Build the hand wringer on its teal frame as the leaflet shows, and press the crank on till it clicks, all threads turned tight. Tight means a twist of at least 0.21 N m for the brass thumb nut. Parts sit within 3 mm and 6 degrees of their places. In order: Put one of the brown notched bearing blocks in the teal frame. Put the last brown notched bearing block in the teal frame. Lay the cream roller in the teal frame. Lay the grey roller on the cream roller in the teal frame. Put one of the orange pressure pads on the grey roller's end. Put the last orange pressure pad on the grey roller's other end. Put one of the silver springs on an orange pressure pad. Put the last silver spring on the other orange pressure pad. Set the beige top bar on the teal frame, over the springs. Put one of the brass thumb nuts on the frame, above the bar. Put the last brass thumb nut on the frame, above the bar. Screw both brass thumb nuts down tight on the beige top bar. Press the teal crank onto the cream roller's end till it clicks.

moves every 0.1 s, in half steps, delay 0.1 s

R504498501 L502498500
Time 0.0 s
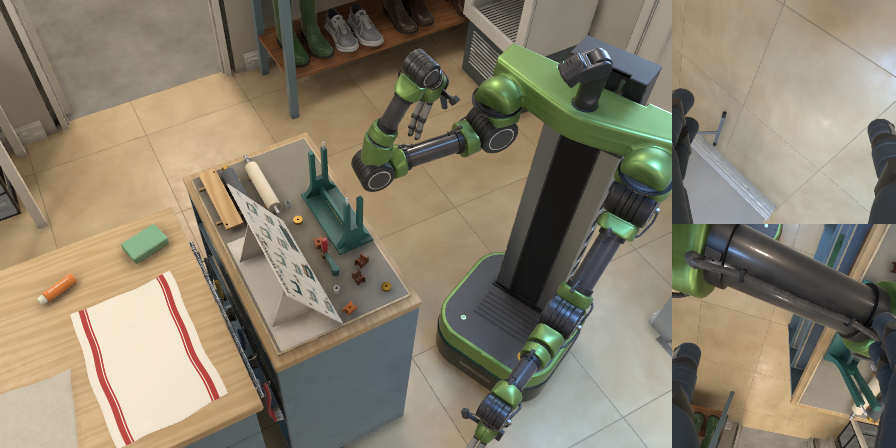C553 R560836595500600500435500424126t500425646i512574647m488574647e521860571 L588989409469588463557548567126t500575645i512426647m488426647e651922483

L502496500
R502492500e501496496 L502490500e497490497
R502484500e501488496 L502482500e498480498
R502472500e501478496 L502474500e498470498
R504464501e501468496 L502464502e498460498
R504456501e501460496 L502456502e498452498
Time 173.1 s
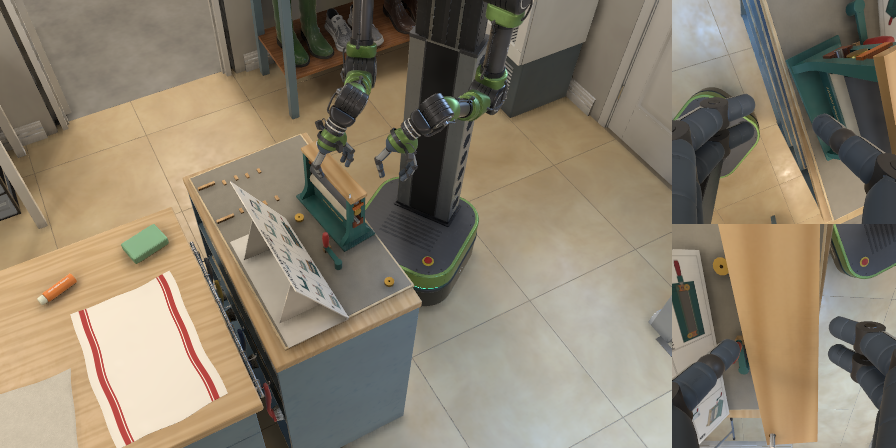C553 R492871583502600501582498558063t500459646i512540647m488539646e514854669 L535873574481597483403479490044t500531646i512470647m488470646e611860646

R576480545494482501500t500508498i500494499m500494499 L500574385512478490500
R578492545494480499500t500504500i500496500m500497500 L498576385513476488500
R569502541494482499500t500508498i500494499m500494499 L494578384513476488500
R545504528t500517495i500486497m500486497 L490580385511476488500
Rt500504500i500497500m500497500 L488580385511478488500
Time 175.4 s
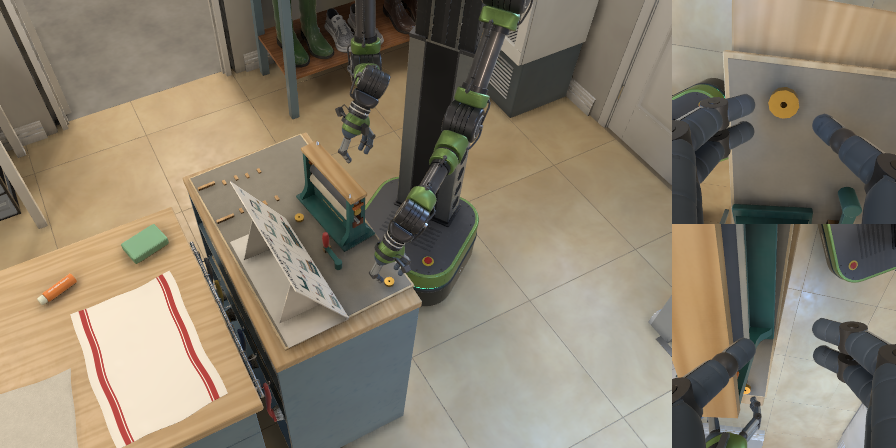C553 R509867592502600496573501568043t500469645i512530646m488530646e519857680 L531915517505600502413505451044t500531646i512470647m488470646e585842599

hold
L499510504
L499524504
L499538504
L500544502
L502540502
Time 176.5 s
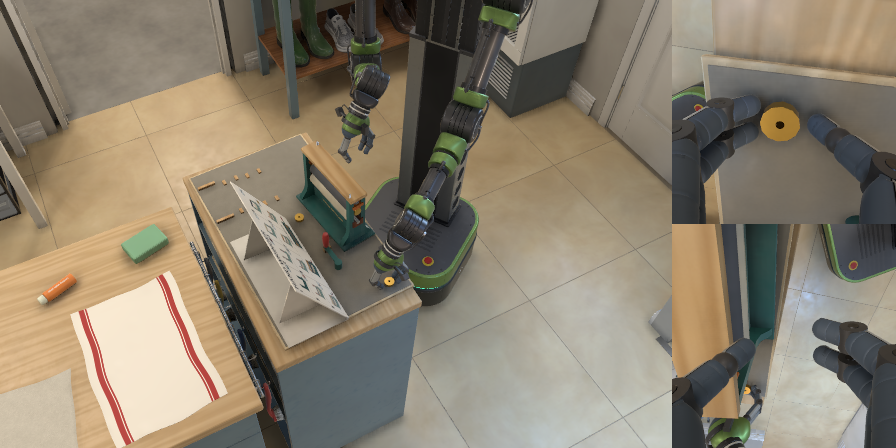C553 R509867592502600496573501568043t500469645i512530646m488530646e519857680 L531924517505600502413505451035t500526646i512475647m488474646e584840596

Lt500495500i500505500m500504500
Lt500495500i500505500m500504500
Lt500494500i500505500m500504501
Lt500494500i500505500m500504501
Lt500494500i500502500m500505500
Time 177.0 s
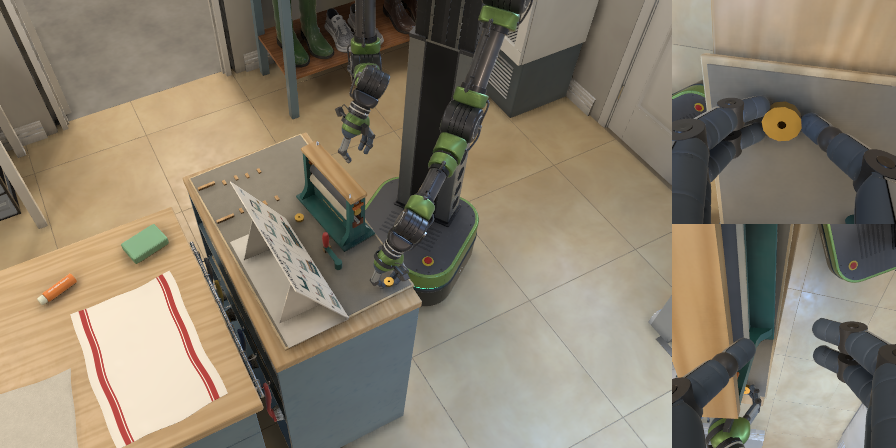C553 R509867593502600496573501568043t500469645i512530646m488530646e519857680 L530924517504600503413505451023t500521646i512481647m488479647e584839596

Lt500497499m500502499
Lt500492497i500506498m500505498
Lt500486494i500511496m500510496
Lt500483493i500514495m500513496
L502496502i500513495
L499482504500502500500
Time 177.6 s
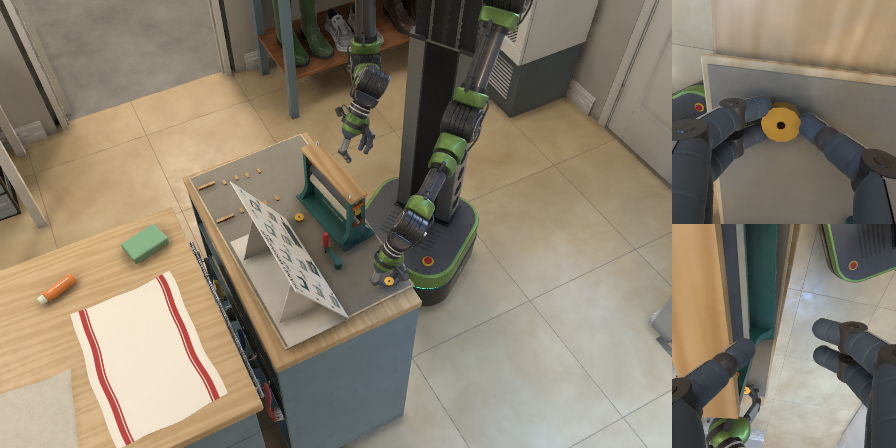C553 R509867592502600496573501568043t500469645i512530646m488530646e519857680 L531925517504600503413505451019t500518645i512483647m488481646e584839596

L497462505m500512496
L489432514500506500500
L482408525500510500500
L471390539500516500500
L460380553500518500500
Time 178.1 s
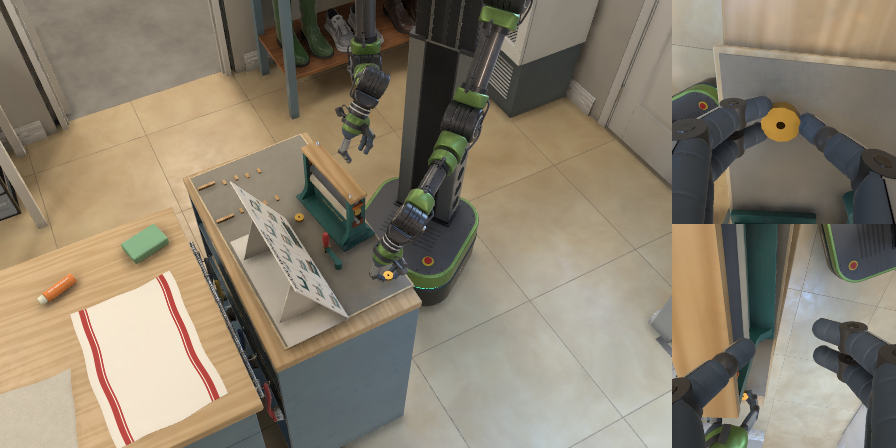C553 R509867592502600497573501568043t500469645i512530646m488530646e519857680 L529916518504600503412505453019t500518645i512483646m488481647e585842599

L452374561500522500500
L451374567500522500500
L448374571500524500500
L448376573500524500500
L447378577500524500500
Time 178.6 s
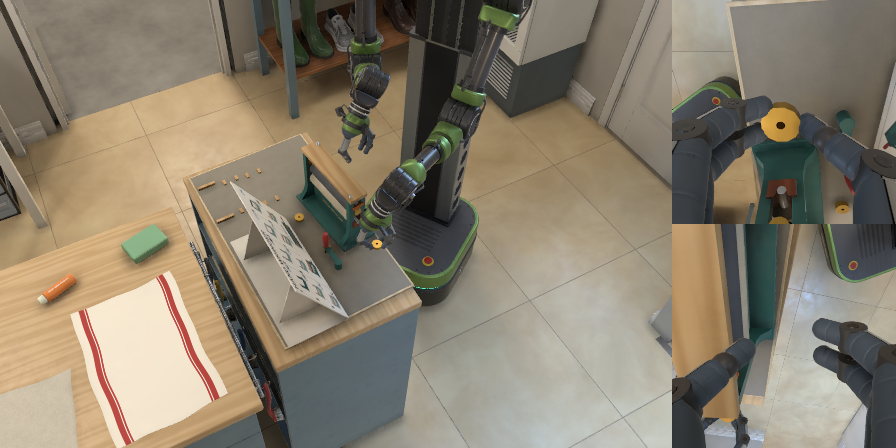C553 R509867593502600497573501568043t500469645i512530646m488530646e519857680 L520891530505600501406505467019t500518645i512483646m488481647e584846606

L444382580500524500500
L443394586502526498500
L441406592502526498500
L445430586502522500500
L453450576500518500500
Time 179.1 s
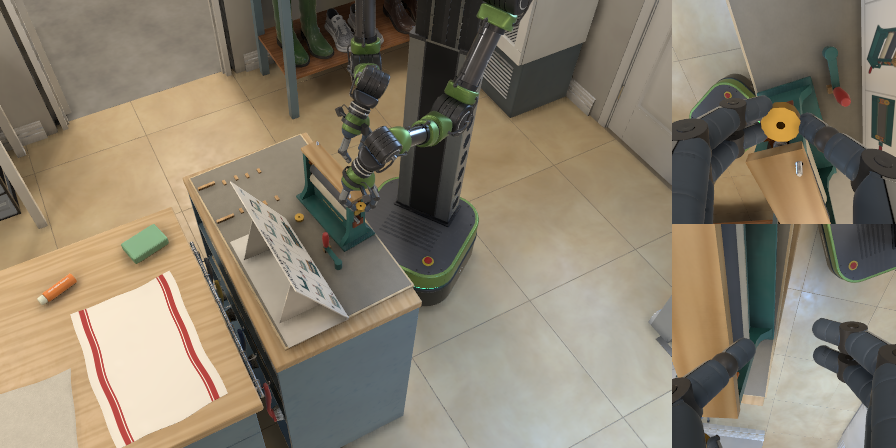C553 R509867593502600496573501568043t500469645i512530646m488530646e519857680 L509868546505600501401505484019t500518645i512483646m488481647e577844608

L471474551500512500500
L486486528
hold
hold
L502498502502500500500
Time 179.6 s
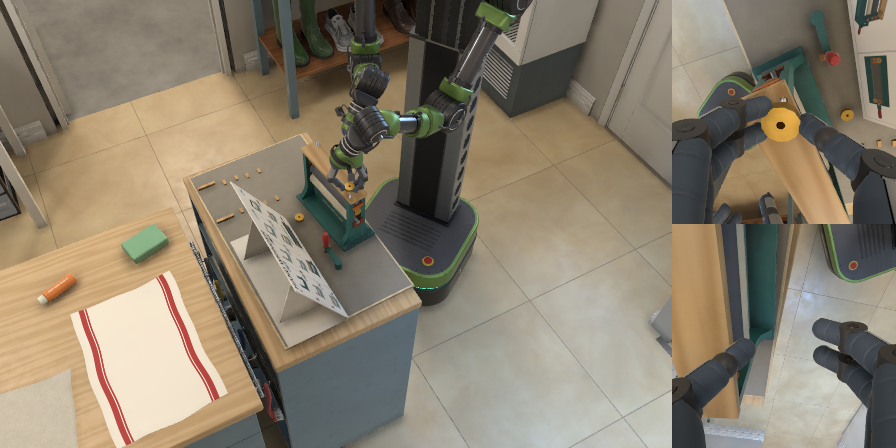C553 R508867593502600496573501568043t500469645i512530646m488530646e519857680 L502862556505600500400505492019t500518645i512483646m488481647e574844611

hold
hold
L502506502500500498500
L502516502
L502524500501500496500
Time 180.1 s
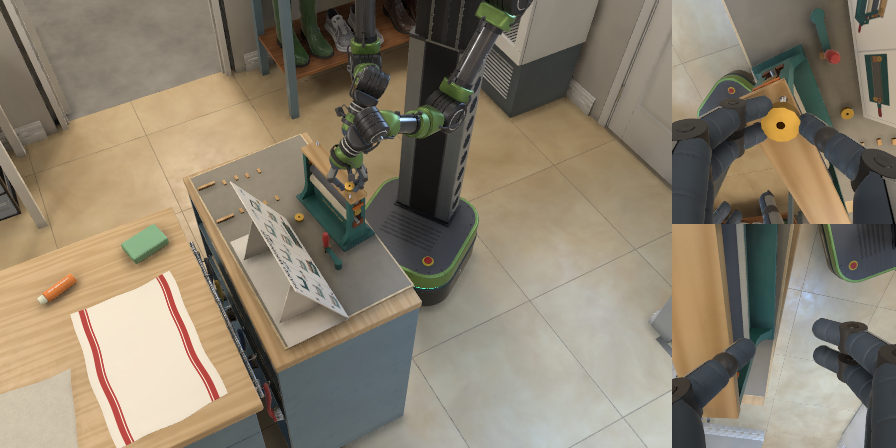C553 R508867593502600496573501568043t500469645i512530646m488530646e519857680 L502862556505600501400505492019t500518645i512483646m488481647e573844610

L502526500
L500524502
L500518502
hold
L502504502
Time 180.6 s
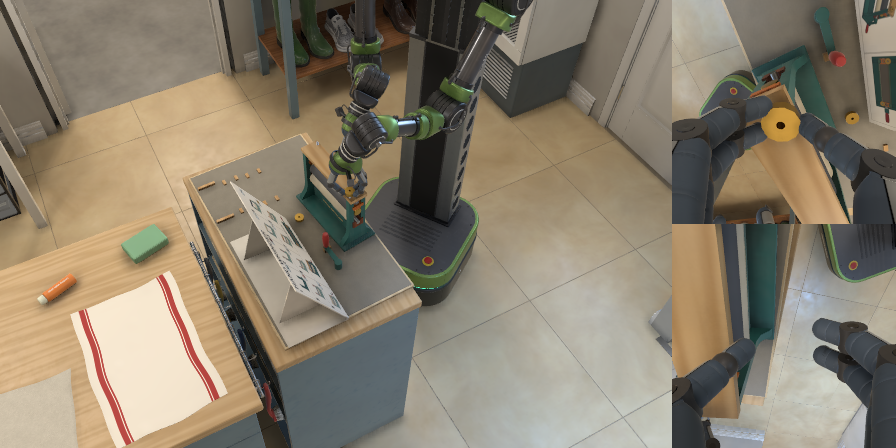C553 R508867593502600496573501568043t500469645i512530646m488530646e519857680 L502867556507600501401507492019t500518645i512483646m488481647e574844611

hold
hold
hold
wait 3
L502496502t500486495i500514495m500513495
hold
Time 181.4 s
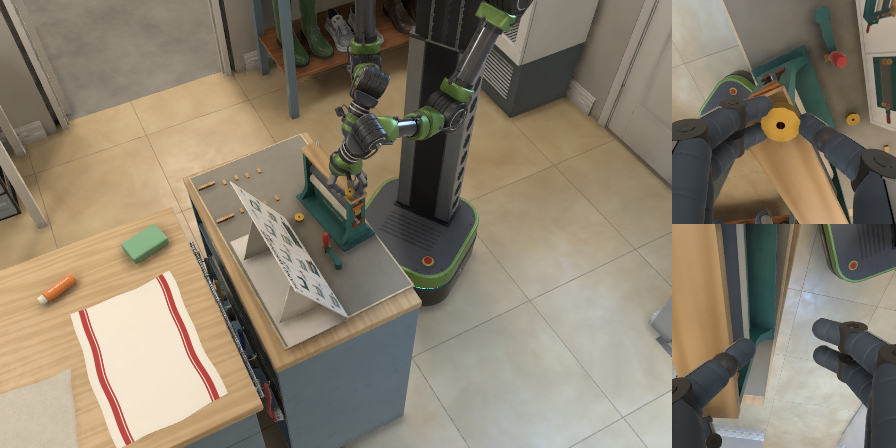C553 R508867593502600496573501568043t500469645i512530646m488530646e519857680 L502868556507600501401507492019t500518645i512483646m488481647e574844611

hold
hold
L502502502
L502504502
L502508502
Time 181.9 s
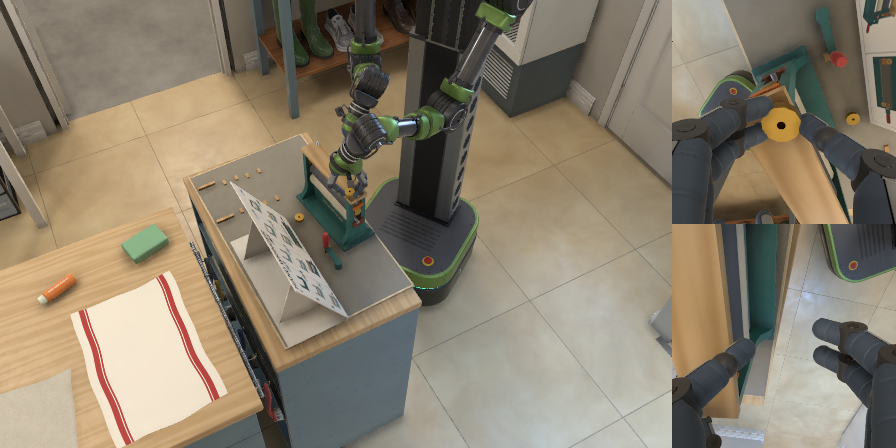C553 R508867593502600496573501568043t500469645i512530646m488530646e519857680 L502868556507600501401507492019t500518645i512483646m488481646e574844611

L502508502t500489496i500510496m500509497
Lt500496499i500503499m500503499
L502502502t500501500i500499500m500499500
Lt500502500i500498500m500498500
Lt500503500i500497500m500497500
Lt500504500i500496500m500496500
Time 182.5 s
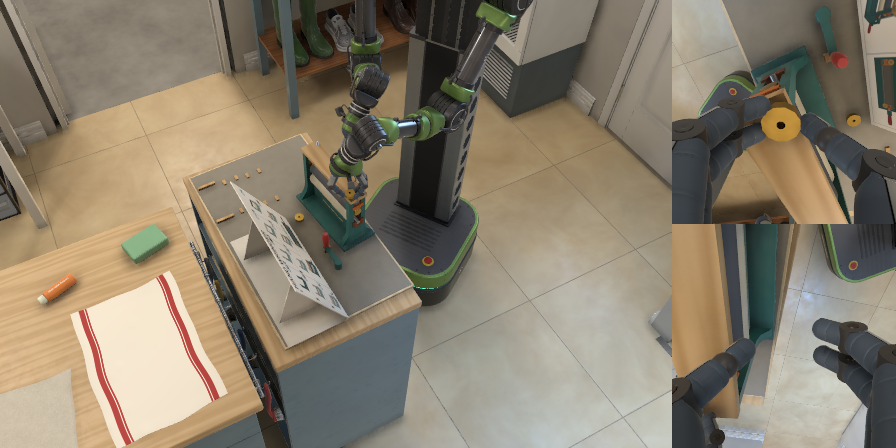C553 R509867593502600496573501568043t500469645i512530646m488530646e519857680 L502869556507600501401507492023t500520645i512481647m488479647e575845612

Lt500507500i500492500m500493500
Lm500496500
Lt500504500i500496500
hold
R498498500500502500500t500504500i500496500m500497500 L502496502
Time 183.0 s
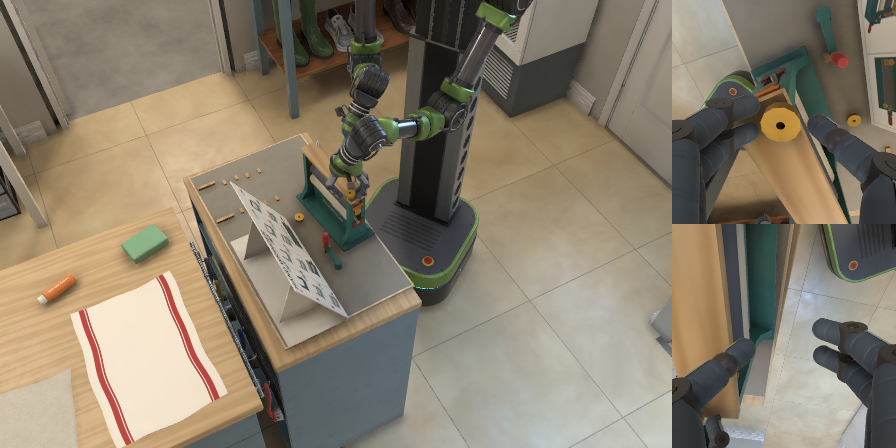C553 R508867593502600496573501568043t500469645i512530646m488530646e519857680 L502869556507600501401507492037t500528645i512473647m488473647e575845612

R487494493497514495500t500505500m500496500 L504478499
R475488484492528488500t500504500i500496500m500496500 L507454495498498502500t500501500i500499500m500499500
R459484473488548481500t500506498i500495499m500495499 L517428479495494505500
R446480466485562474500t500501500i500499500m500498500 L530412464490490508500t500501500
R439482460484570472500t500507498i500495499m500495499 L549406441485484513500m500499500
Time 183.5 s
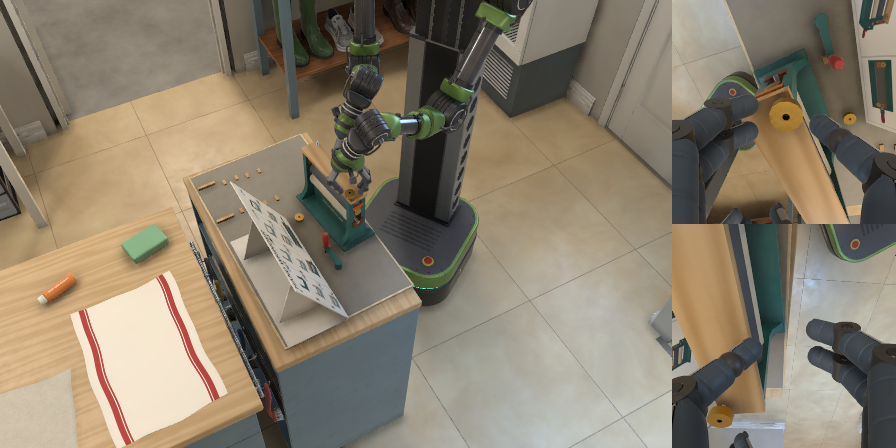C553 R504866589508599491584498555032t500476644i512524646m488525646e517857677 L504862554506600500401505491039t500529645i512472647m488473647e574844611

R435486458482574470500t500498501i500501501m500501501 L563408428482482517500
R434494457482576470500 L562418429482482517500
R434498457482578470500m500502501 L554434440485484513500
R435508459484578470500i500501500 L535458462490490508500
R435514461484578470500 L518478481
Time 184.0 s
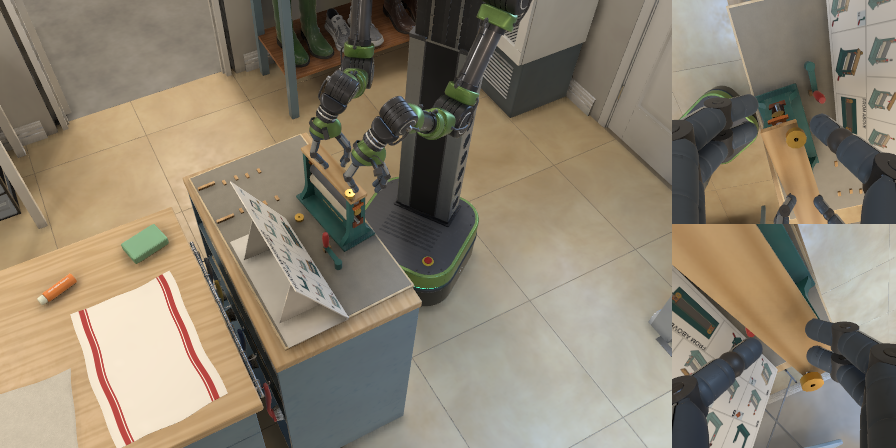C553 R491864580520594472598481506033t500474645i512525647m488525647e512854670 L515845540496599489402493479040t500529645i512472647m488472647e578843605

R437524462484578470500 L505492495498498502500
R438530464484578470500 L502496500
R442538465484578470500
R447544468486578468500
R451548469486578468500
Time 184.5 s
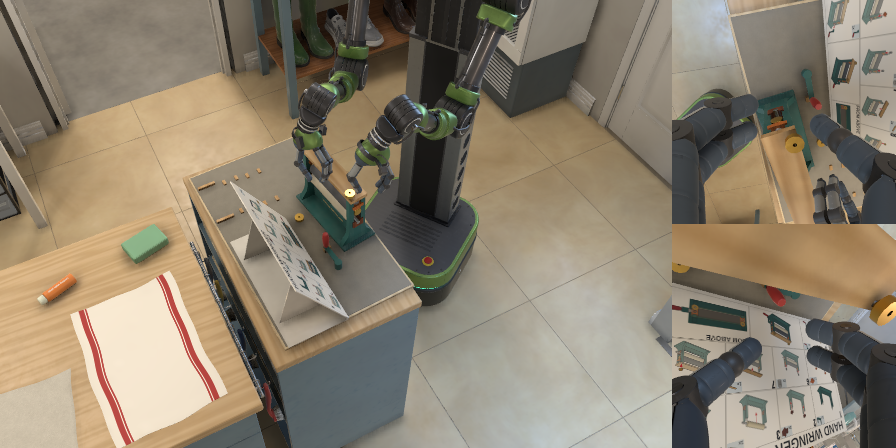C553 R478870571518585451581459458033t500474645i512525647m488525647e506852666 L516844539495599487403492478040t500529645i512472647m488472647e578843604

R453552471488578469500
R456554474492578470500
R460554477494578470500
R463552480496580471500
R467552483498580471500
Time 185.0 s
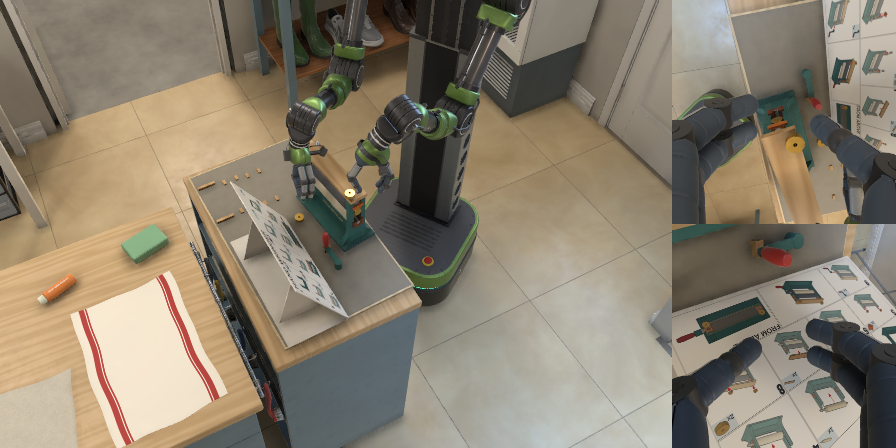C553 R468881564505579439536441428033t500474645i512525647m488525647e503850664 L516844539495599487403492478040t500529645i512472647m488472647e579843604

R470550487500580469500
R473548490502580470500
R478548497507580469500
R483548503511578470500
R488546508513578470500
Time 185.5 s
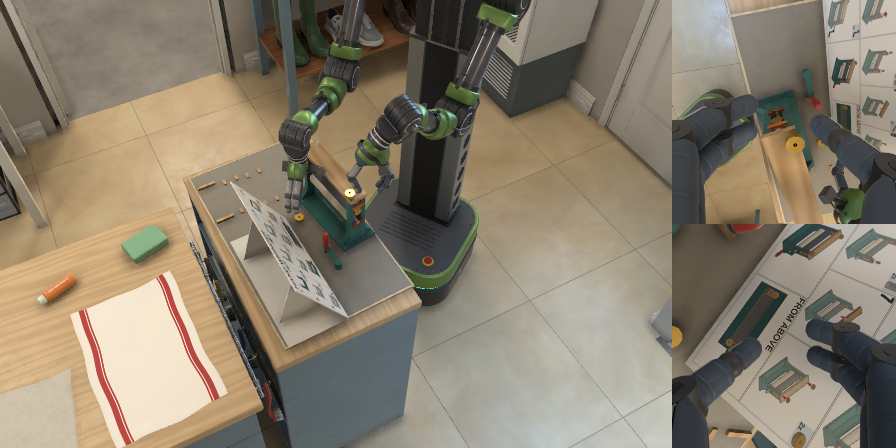C553 R462891562488581442478441422033t500474645i512525647m488525647e499848660 L516844539495599487403492478040t500529645i512472647m488472647e578843604

R493544515516578471500
R498540520518578471500
R500538527521578470500
R505538532521576470500
R507538536521576470500
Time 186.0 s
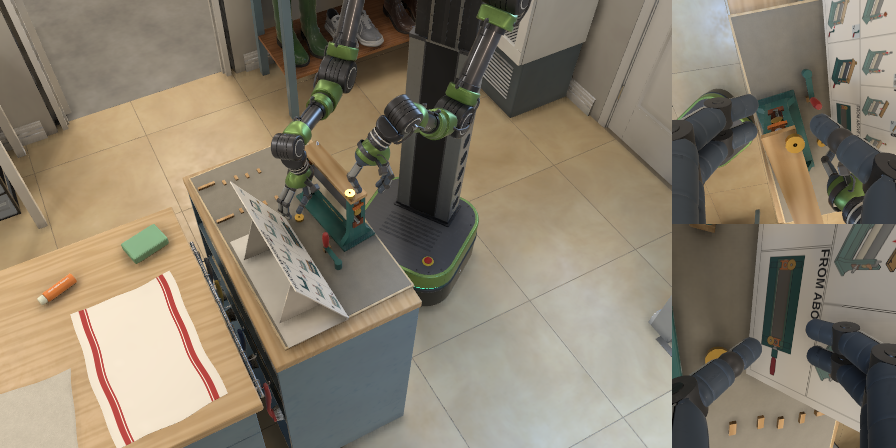C553 R460901565479590463429460443033t500474645i512525647m488525647e496844655 L516844539495599487403492478040t500529645i512472647m488472647e578843604

R510538541523576470500
R509538543523576470500
R511540545522576472500
R511540545522574472500
R510536541520564476500
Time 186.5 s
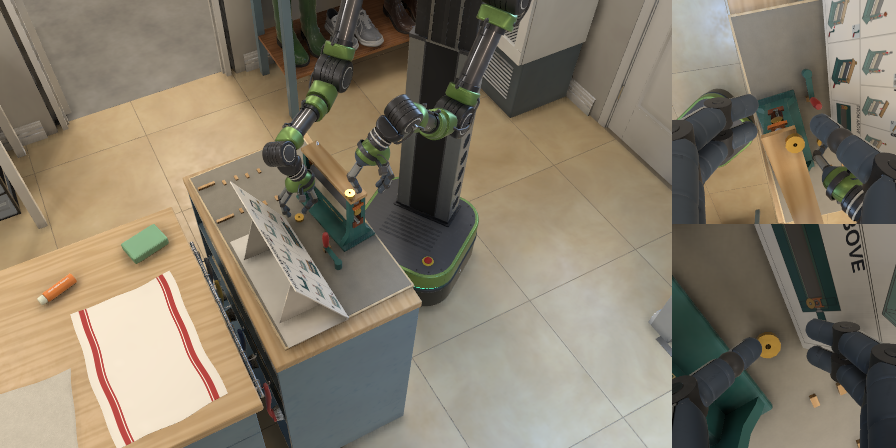C553 R462909574485598488402484485033t500474645i512525647m488525647e493842655 L516844539495599487403492478040t500529645i512472647m488472647e579843604

R507530532516552481500
R506518522511534488500
hold
hold
hold
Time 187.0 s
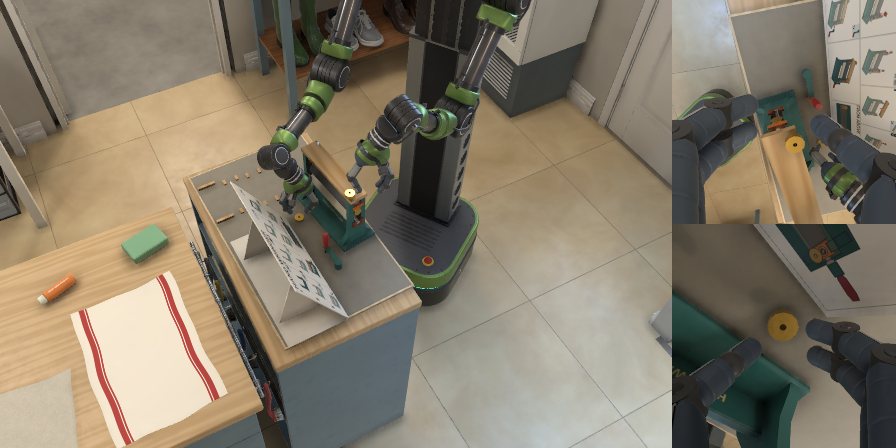C553 R463915579495600501401495514033t500474645i512525647m488525647e491843656 L516844539495599487403492478040t500529645i512472647m488472647e578843604

hold
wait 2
R500512502
R500524502
R502538500
R502544502
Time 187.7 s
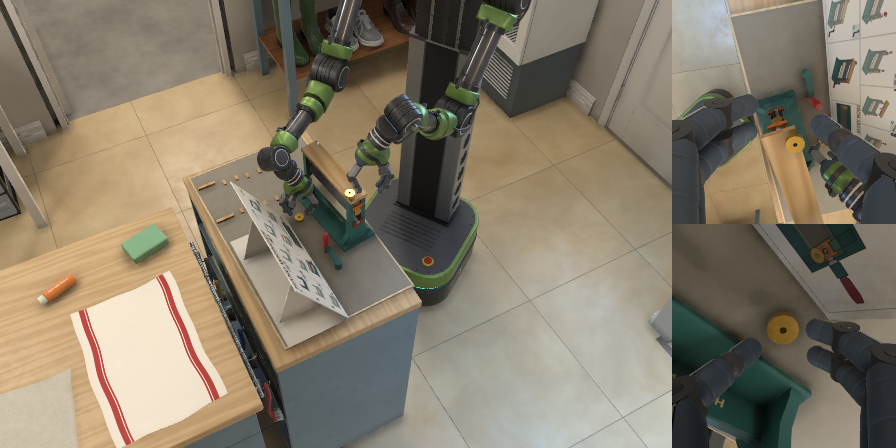C553 R463917579495600501401495514033t500474645i512525647m488525647e491842656 L516844539495599487403492478040t500529645i512472647m488472647e578843604

R502542502
R502534502t500504500i500496500m500496500
R502520502t500505500i500495500m500495500
Ri500495500m500495500
Rt500505500i500495500m500495500
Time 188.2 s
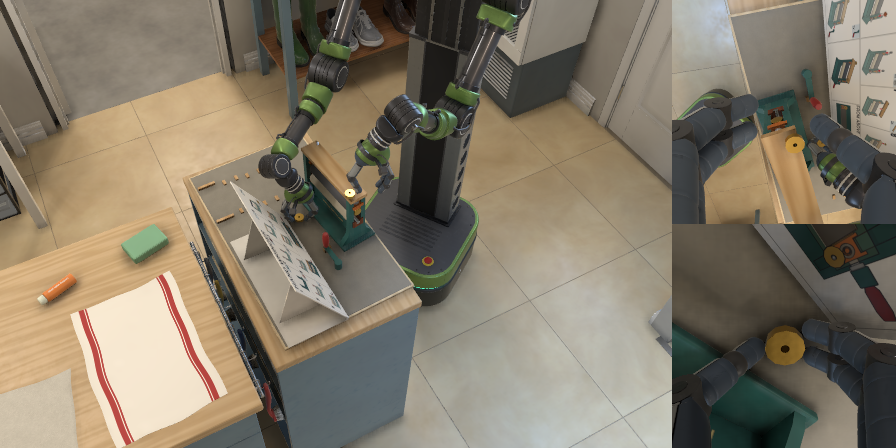C553 R463924579495600501401495514027t500478645i512521647m488521647e489840653 L516844539495599487403492478040t500529645i512472647m488472647e578843604

Ri500495500m500495500
Rt500501500i500499500m500495500
Rt500504499i500497499m500497499
Rt500510496i500492497m500494497
Rt500516494i500488496m500490496
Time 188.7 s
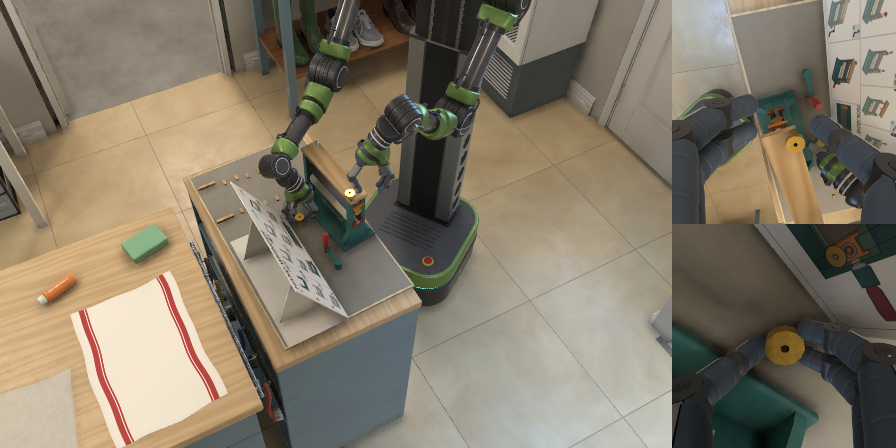C553 R463924579495600501401495514023t500478646i512519647m488518647e489840653 L516844539495599487403492478040t500529645i512472647m488472647e578843604

Rt500517494i500488496m500489496
R502496502t500513496i500489497m500491497
R502482502500504500500t500511496i500490497m500492497
R502462502500510500500
R499432506500518500500t500510497i500491497
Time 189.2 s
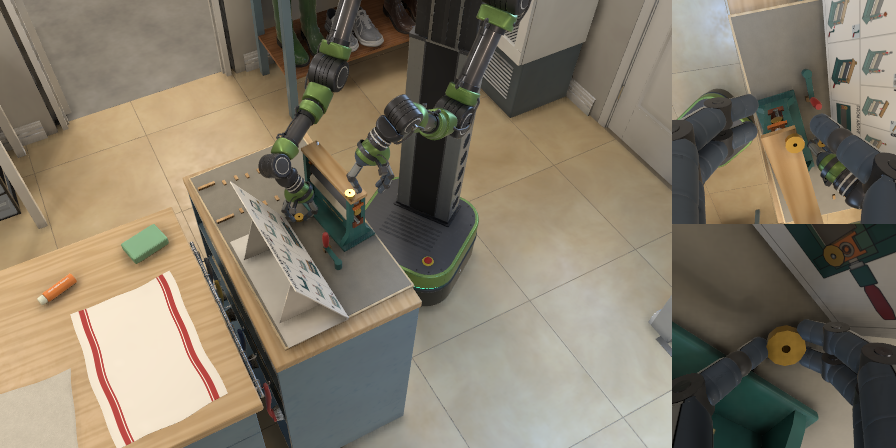C553 R463923579495600501401495515020t500481645i512518647m488517646e489840653 L516844539495599487403492478040t500529645i512472647m488472647e578843604

R498406510500524500500
R496384518500534500500t500512496i500489496m500491497
R497370524500544500500t500513495i500488496m500490497
R497360532500554500500t500515494i500487495m500489496
R500356537500560500500
